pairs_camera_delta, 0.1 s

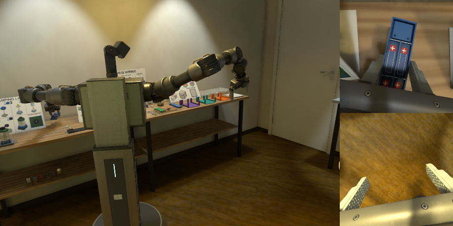R 443 -120 1498, 16 74 65, 85 -44 30, 110. L -969 16 1984, -10 69 71, 96 -11 24, 48. Base. Camera 623, -4 -96 -28

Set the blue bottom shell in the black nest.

R: position x=+0 y=+0 z=+0 | L: position x=+18 y=-5 z=-21 rotation rx=+0.3 ry=+9.2 rz=+2.2 grip=-10 | base forward=+0 left=+0 turn_left=+0.0
